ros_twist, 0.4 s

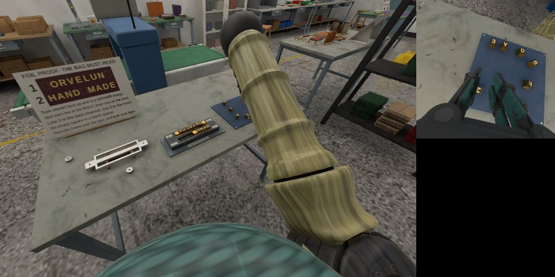R 839 -535 84, -49 -11 -87, -21 98 0, 25. Base. Camera 126 -30 542, 65 -25 -72, -36 -93 0

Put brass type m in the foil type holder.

twist: {linear: {x: 0.009, y: -0.013, z: -0.024}, angular: {x: -0.01, y: 0.01, z: -0.19}}
gripper: {position: 0.025}
cmd_vel: {linear: {x: 0.000, y: 0.000}, angular: {z: 0.000}}
